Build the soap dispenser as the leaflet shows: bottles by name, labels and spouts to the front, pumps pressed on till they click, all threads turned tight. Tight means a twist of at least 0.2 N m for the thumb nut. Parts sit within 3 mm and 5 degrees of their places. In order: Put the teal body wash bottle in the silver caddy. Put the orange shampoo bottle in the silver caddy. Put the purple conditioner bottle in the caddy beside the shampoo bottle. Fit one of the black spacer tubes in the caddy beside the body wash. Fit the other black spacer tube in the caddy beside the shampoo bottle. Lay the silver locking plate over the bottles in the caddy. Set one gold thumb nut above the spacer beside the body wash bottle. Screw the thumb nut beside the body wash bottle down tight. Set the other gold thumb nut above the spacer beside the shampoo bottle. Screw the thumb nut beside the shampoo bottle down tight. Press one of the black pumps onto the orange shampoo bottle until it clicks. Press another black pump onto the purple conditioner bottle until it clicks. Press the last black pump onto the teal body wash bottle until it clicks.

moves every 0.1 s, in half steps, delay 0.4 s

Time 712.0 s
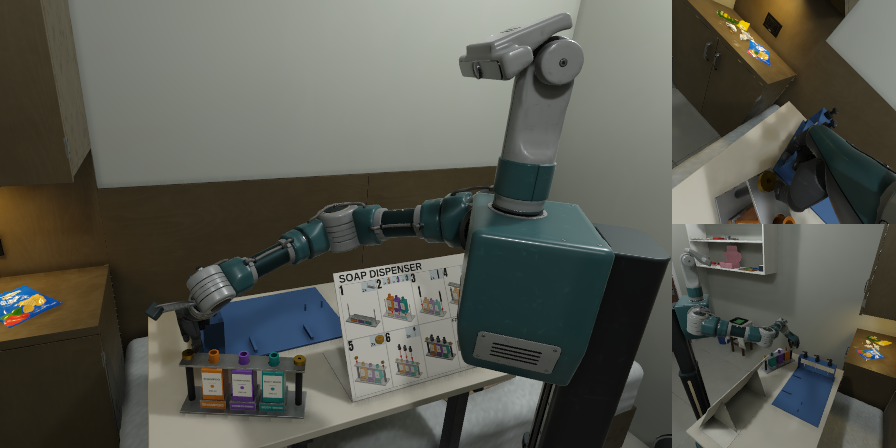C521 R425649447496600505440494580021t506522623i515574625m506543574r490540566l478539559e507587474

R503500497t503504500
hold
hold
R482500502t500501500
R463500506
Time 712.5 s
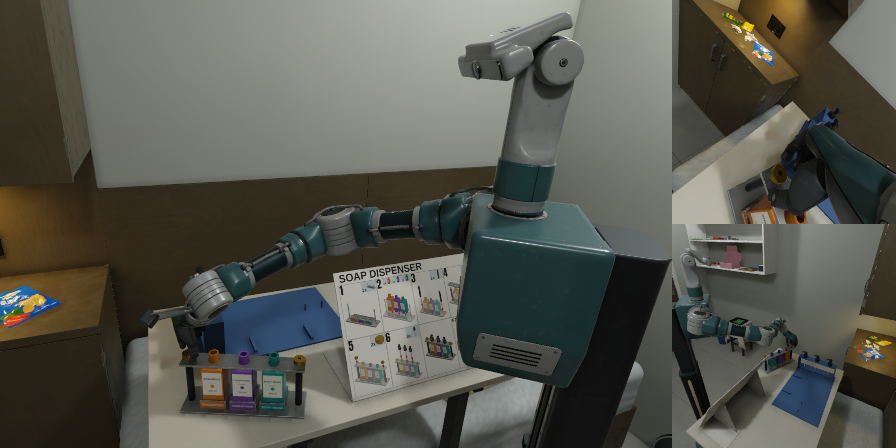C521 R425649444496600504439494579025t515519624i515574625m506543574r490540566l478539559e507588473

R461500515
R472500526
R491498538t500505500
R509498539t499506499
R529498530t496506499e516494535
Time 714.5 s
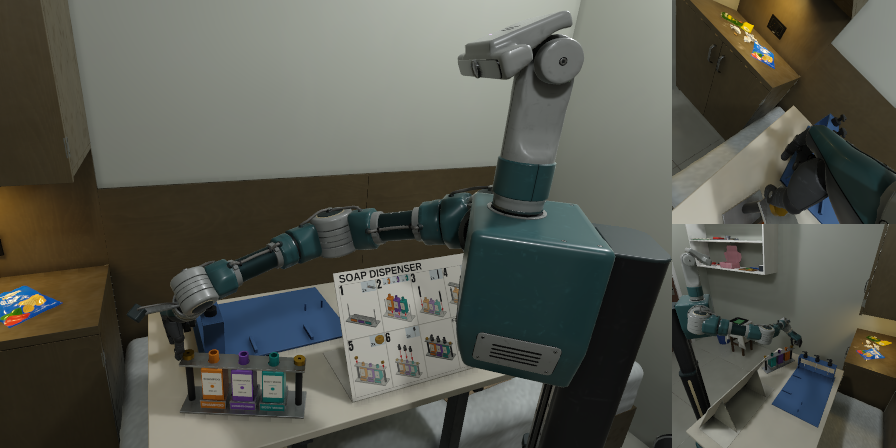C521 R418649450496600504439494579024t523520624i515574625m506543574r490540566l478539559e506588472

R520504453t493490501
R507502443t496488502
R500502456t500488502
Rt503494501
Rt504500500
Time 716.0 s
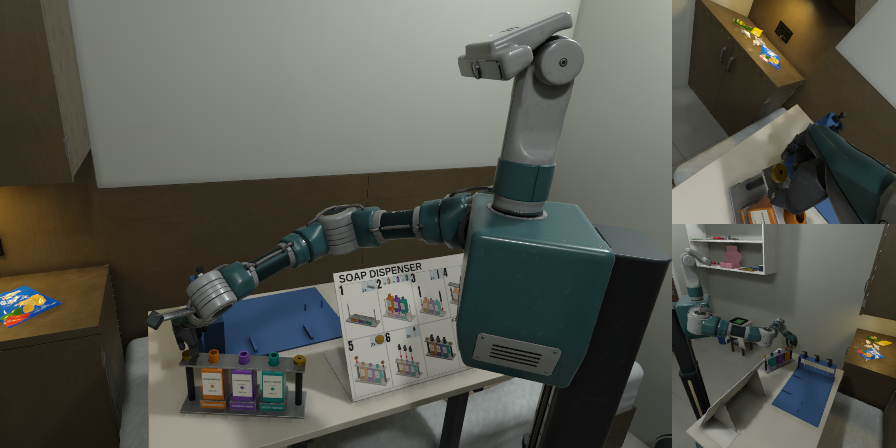C521 R426649443495600504427494568026t515518624i515574625m506543574r490540566l478539559e509587478

R503502500500410500500
R501506501499414501500
R500508500497424500500
R500506500499434501500e497480503
R499502499499458501500
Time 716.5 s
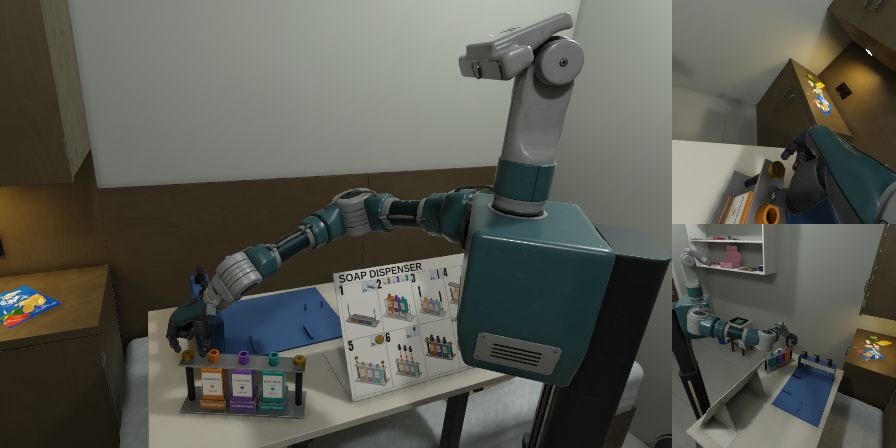C521 R427648444494600502400494499026t515518624i515575625m506543574r490540566l478539559e518581493

R501500499499482501500
hold
hold
hold
hold
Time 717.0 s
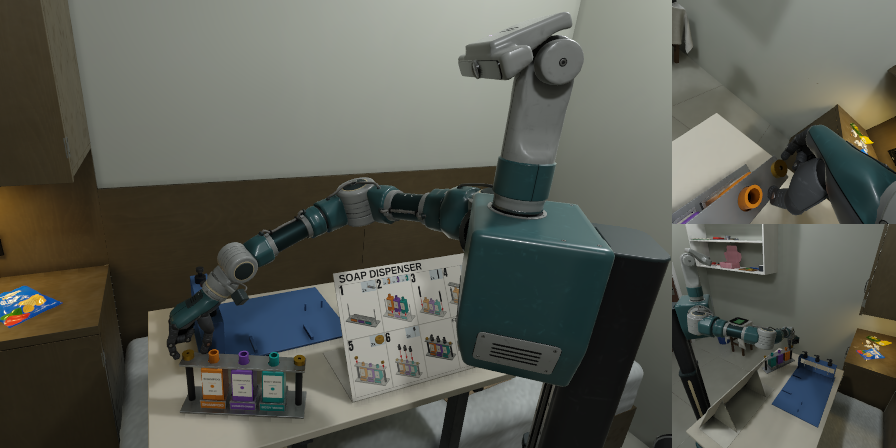C521 R426650444493600498411493454026t515518624i515575625m506543574r490540566l478539559e519577495

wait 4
R501500493t500505500i500496500
R498500490i500495500
Rt500505500i500495500
Rt500505500i500495500
R503500497t500504500i500495500
Rt500505500i500495500
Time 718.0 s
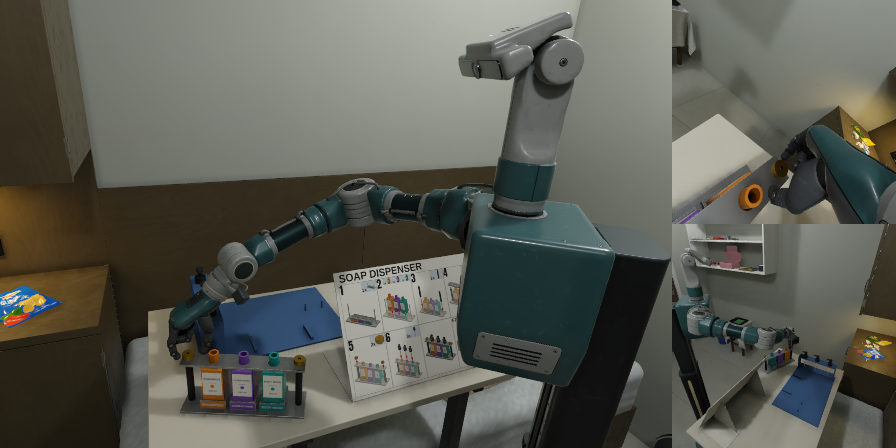C521 R426650443493600498411493454021t515522625i515572626m506543574r490540566l478539559e519578494

Rt500505500i500495500
Rt500505500i499500500
Rt500505500
Rt500503499i500493499
Rt501509497i502486496m500500497r500501498l501500498
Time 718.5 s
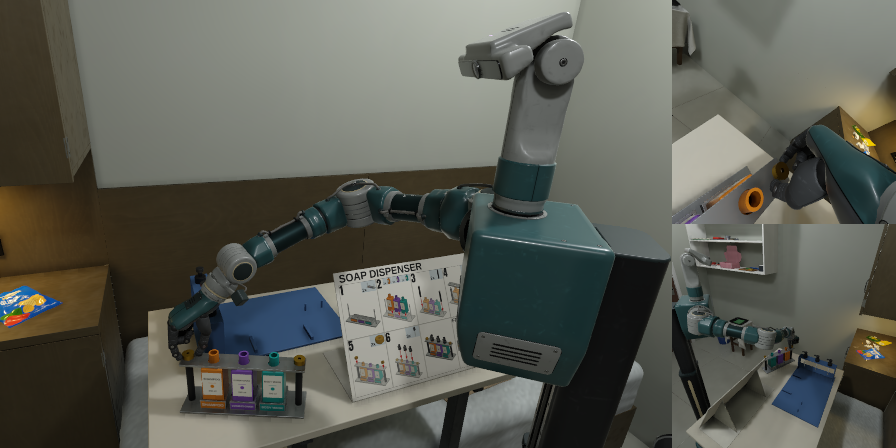C521 R426650443493600498411493454012t515528625i515566626m506543574r490540566l478539559e519578494

R500498497501508501500t501513495i503481494r500500497e493490496
R503498497500516500500t501514496m500500497r500500497l501501497
R503498497500528500500t501514496m500500497r500500497
R504498498500536500500t501515495m500500497r500500497l501500498
R504498498501550501500t502516495i503482495m500500497r500500497l500500498
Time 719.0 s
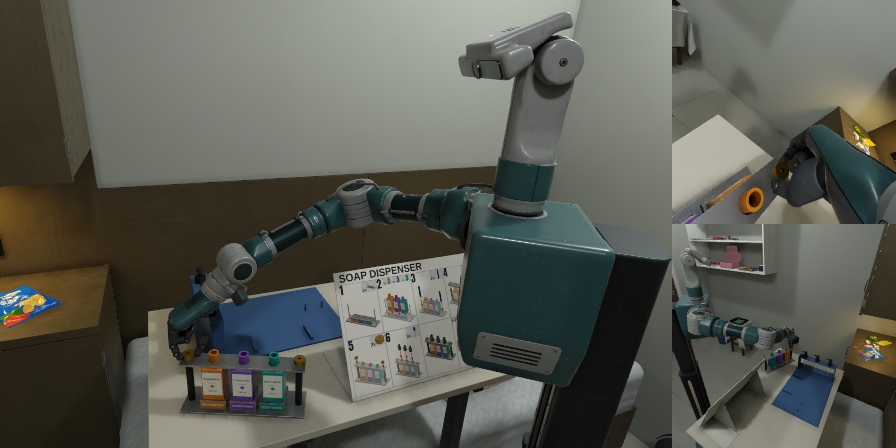C521 R426650443493600498411493456009t515530624i515564625m506543572r490540564l479539558e518577494

R503498497500562500500i503482494m500500497r500500497l500500498
R503498497500568500500m500500497l500500498
R503498497500568500500m500500497r500501497l500501498e481522471
R503498497501568501500
R503498497501568501500m500501497l500501498
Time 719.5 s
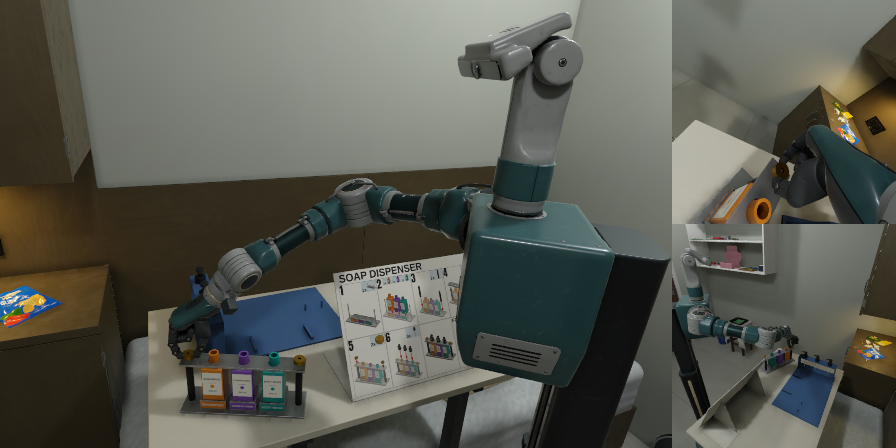C521 R426650443493600500401493490008t514531624i516565626m506544568r490540560l479540554e518579493

R503498497500568500500r500501498e466514451
R503498497500568500500
R503498497501568499500
R503498497501568499500t503516495r499502499l500501500
R503496497500566500500e469510434
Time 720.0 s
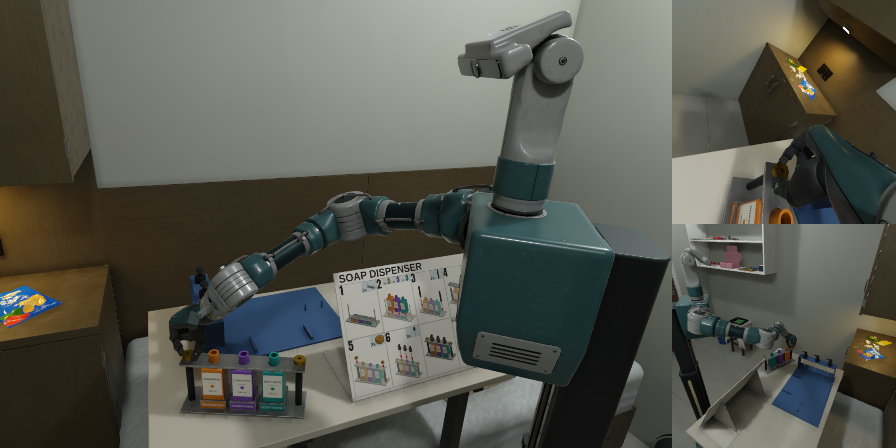C521 R426650443493600503412493548009t515531624i516564626m506545563r490541557l478541551e512584484

R503496497500566500500
R503498497500566500500
R503498497500568500500
R503496497500568500500
R503496497501562499500
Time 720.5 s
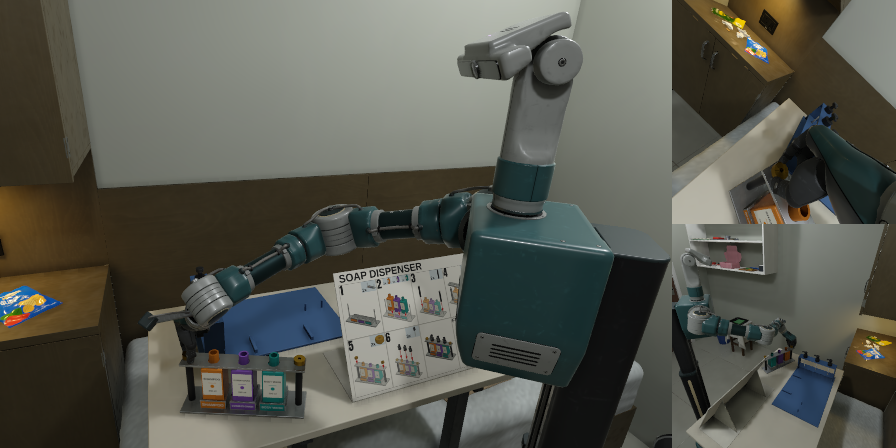C521 R426650443495600505454493589009t516530624i516564626m506545563r490543556l478542551e504587469

R503496497501540499500
hold
hold
hold
Rt501508498i501491498
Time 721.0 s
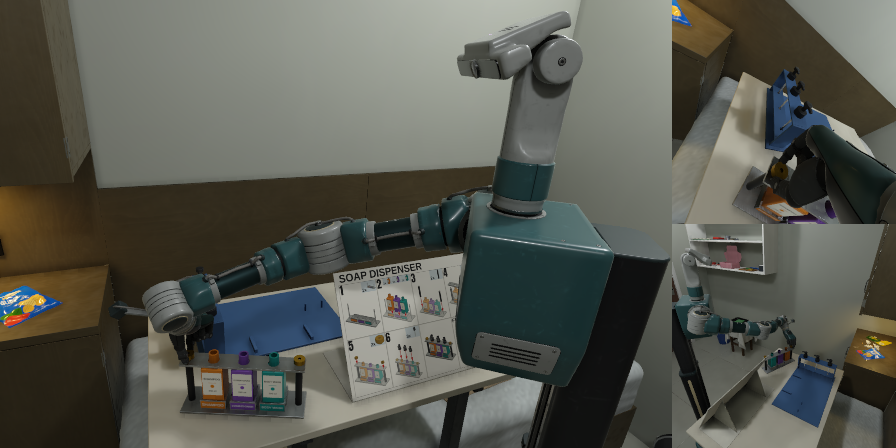C521 R426650443499600506506494600009t516531624i516564625m506545563r490543556l478542551e499589451

Rt499500500i500500501
Rt500499500i500501500
R504498498t500499500i500501500
Rt500498500i500501499
Rt500497500i500502500
Rt499491500i499508500m500499504r500498504l501498502
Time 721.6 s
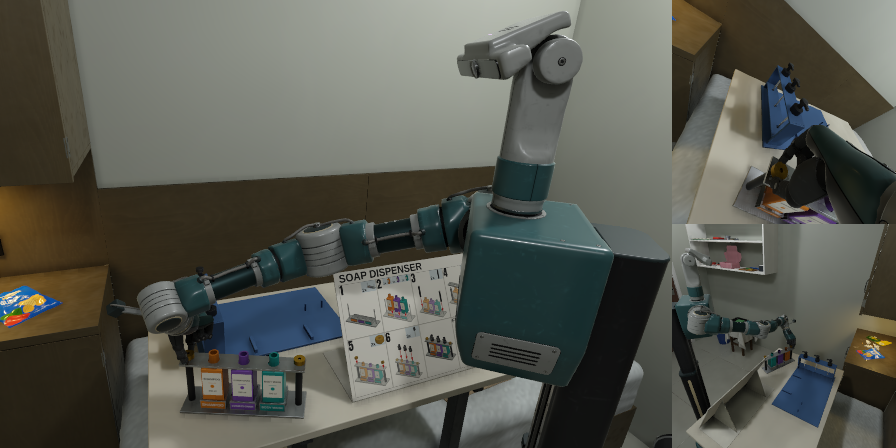C521 R426650443499600506507494600011t516529624i516565626m506545563r490543556l478542551e499589450

Rt499492500i499507500m500498507l500499503
Rm500498507r500498507l501498506
Rm500500506r500500504l500500504
Rm500501504r500500504l500500502
Rm500501503l500500502
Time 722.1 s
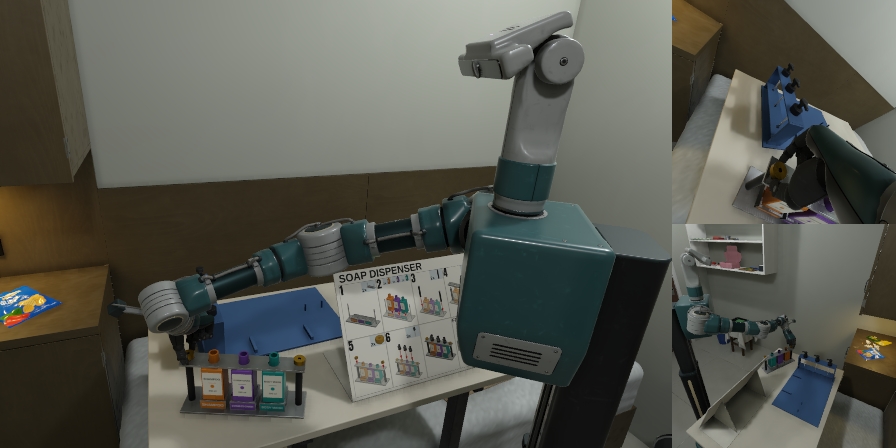C521 R426650443499600506506494600020t516523624i516571626m506544565r490542558l478541552e499589450

R501496499499486501500r500500502
R503492500500458503500m500500501r500500502e510492559
R506488503501432501500l501500501e519486590
R507488501500416500500r500499501e529484600
R506490500500406500500e536482601
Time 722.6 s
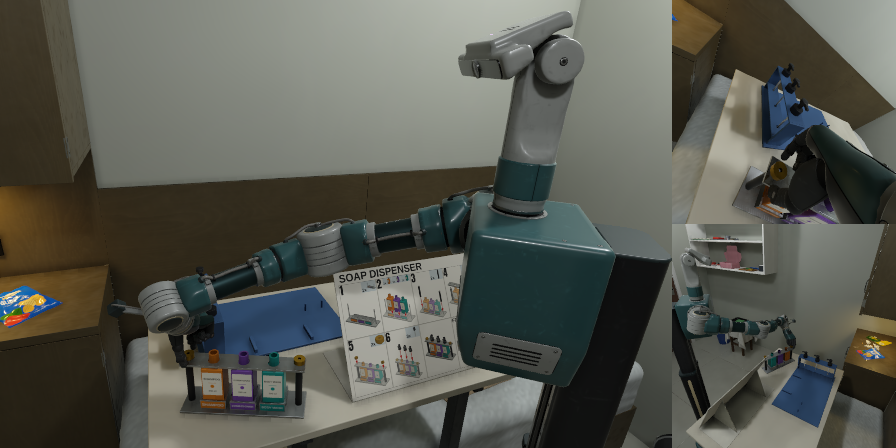C521 R426650443499600506505494600024t515519624i515574626m506543573r490541564l478540557e500589452

R503494500500398500500l500499501e543478599
R501496499500394500500
R501498499500392500500e549476585
R501502499500394500500
R501504499500400500500
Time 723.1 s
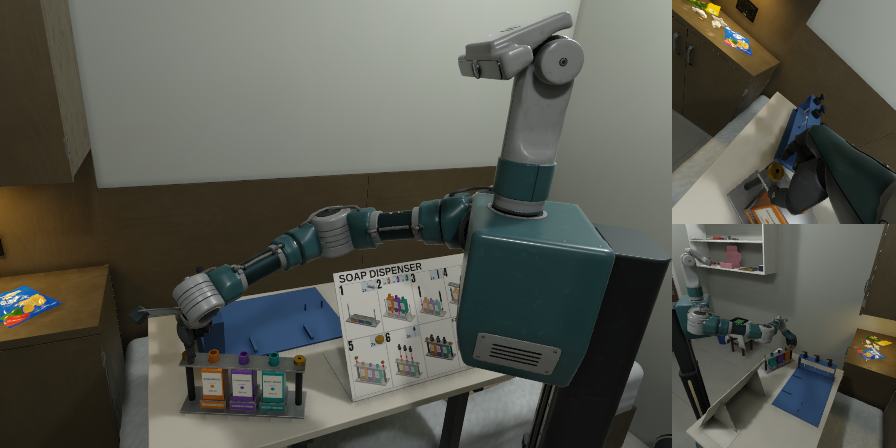C521 R427648443495600505442493581024t515519624i515574626m506543574r490540566l479540559e507585476

R500508497499408499500e526476536
R499508499499418499500
R497502500499440501500
hold
R499498499499492501500
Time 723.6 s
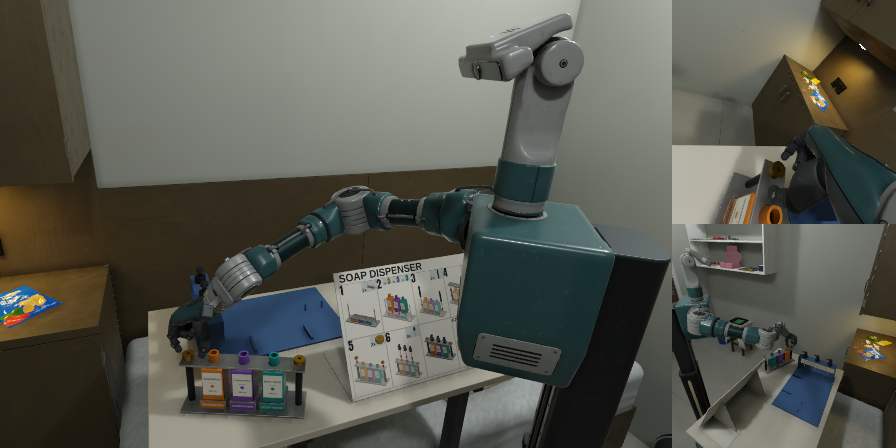C521 R427649443494600501400494504024t515519624i515574626m506543574r490540566l478539560e518579493

hold
hold
hold
R499500499t500505500i500494500
R497500497
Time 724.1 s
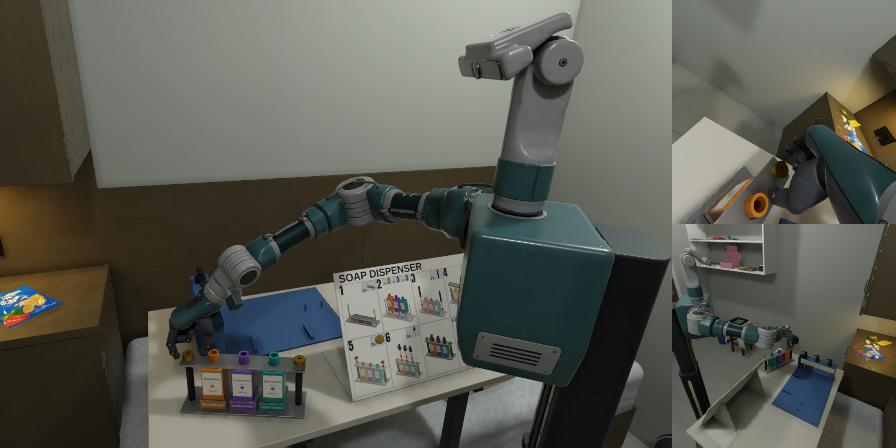C521 R427650443493600499405493470024t515519624i515574626m506543574r490540566l478539560e518577494

R498500496501500501500t500505500i500494500
Rt500504500i500493500
Rt500504500i500494500
Rt500504500i500493500
Rt500505500i500498499
Rt500502499i501494498
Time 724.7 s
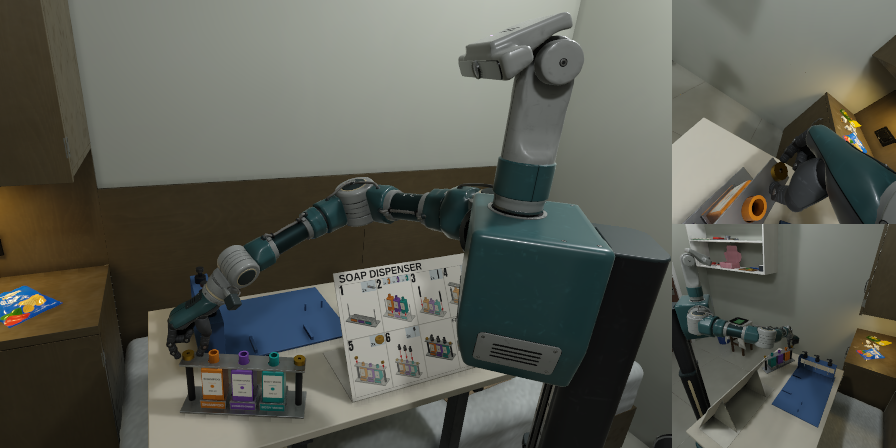C521 R426650443493600499405493470016t515524624i515568626m506543574r490540566l478539560e518577494

Rt501509497i502487496m500500499r500500498l501501499
Rt501515495i503481494m500500497r500500497l501500497
R501498499500502500500t501517495i503480493l501500497
R501498499500508500500m500500497r500500497l501500497
R501498499500516500500m500500497r500500497
R501498499500528500500m500500497l500500498
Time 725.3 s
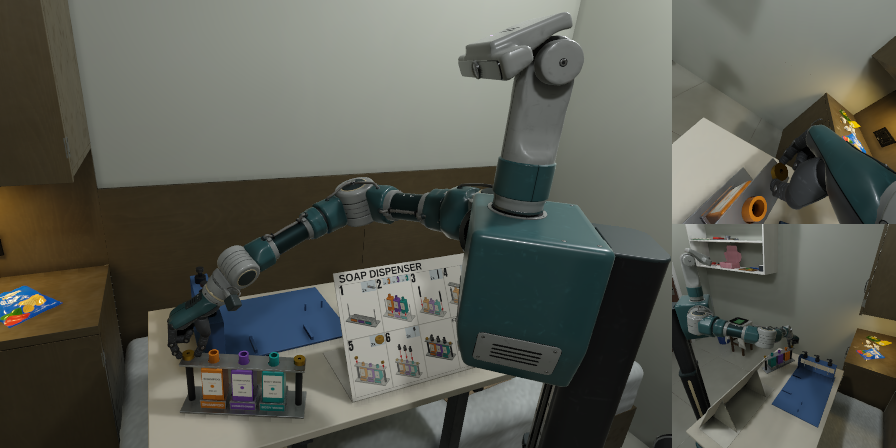C521 R426650443493600499405493470010t515528624i516563626m507543573r490540564l479539558e518577494

R501498499500538500500m500500497r500500497l500500498
R503498497501548501500
R503498497501556501500t502517495m500500497r500501497l500501498e488518480
R501498499501560501500
R501498499500562500500m500500497r500501498l500501498e475512465
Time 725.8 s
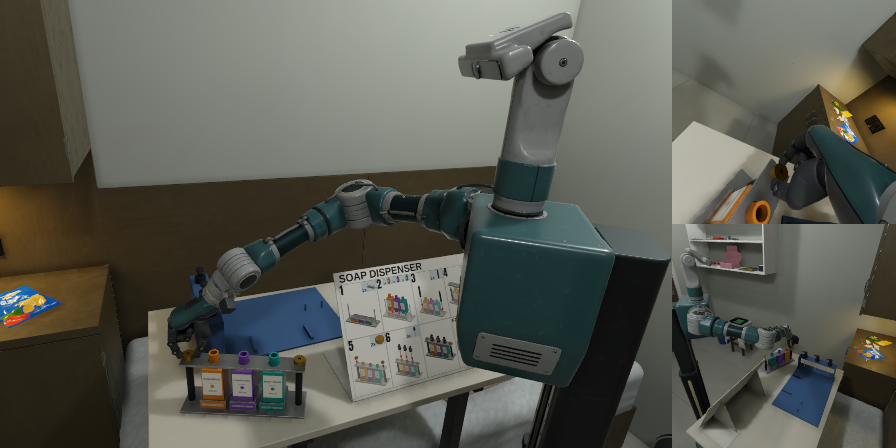C521 R426650443493600500401493487010t515528624i516563626m507544568r490540560l479539555e518579493

R501498499500562500500
R501498499500562500500
R503498497501560501500t503517495i502482494m500501499r500501499l500501499
R503498497501558501500e471510450
R503498497500544500500t505514496i502485495m500501499r500502499
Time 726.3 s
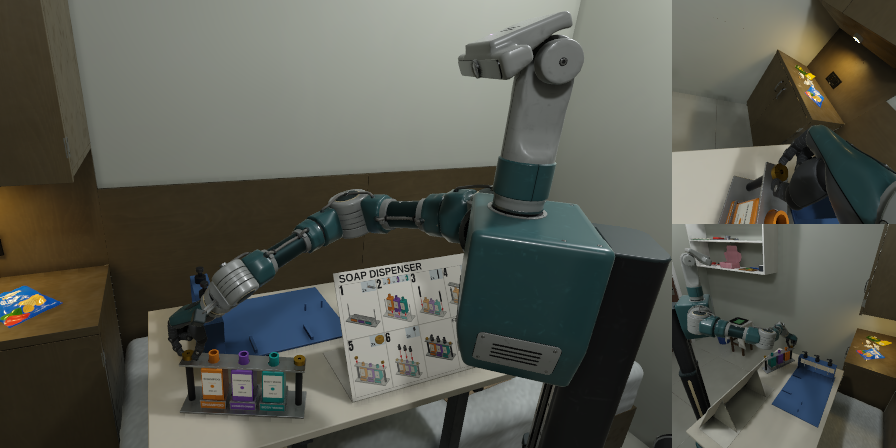C521 R425650443493600502408493538010t514528624i516563625m507544564r490541557l478541552e513583486

R501498496500530500500t506516496i502484495
R504498496500522500500t507517495i502483494
R503498497501520499500t508517495r499501500
R501498496501520499500
R501498496500520500500
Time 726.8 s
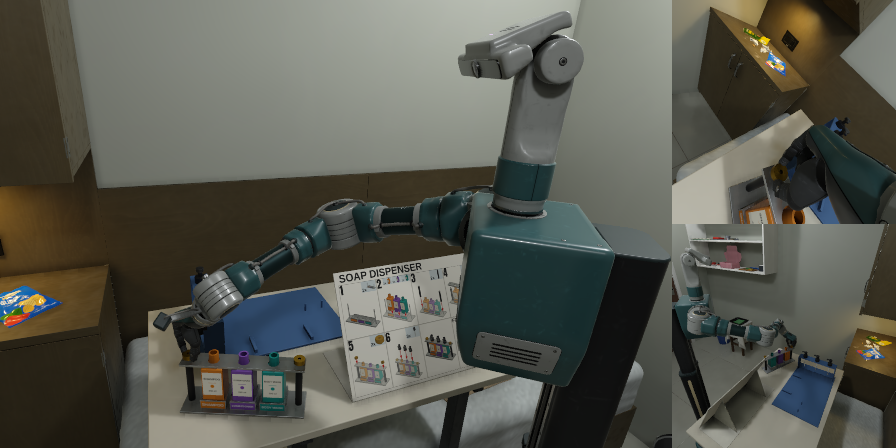C521 R426650443494600504432493573010t512528624i516562625m507545563r490543556l478542551e508586477

R503498494500520500500
R501498496500522500500
R501498496500522500500
R503498494500520500500
R504498496500520500500
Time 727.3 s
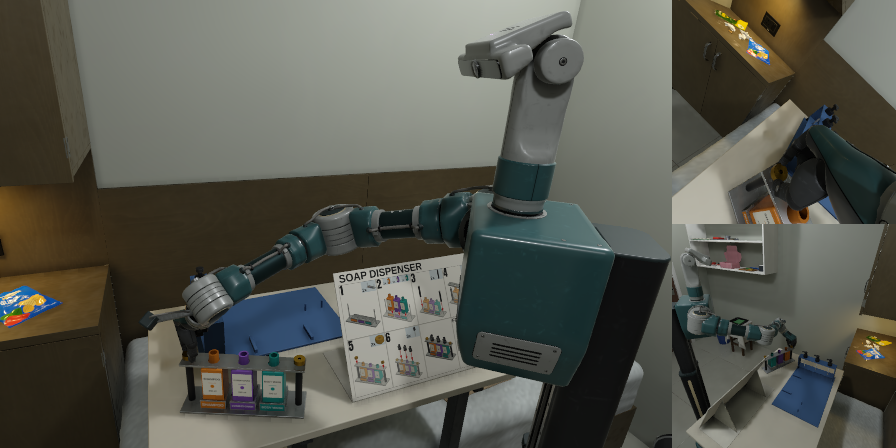C521 R426650443495600505446493584010t512529624i515562625m507545563r490543556l478542551e506587472

R503498494500520500500t509517495
R503498494500522500500
R503498497500498500500
hold
hold
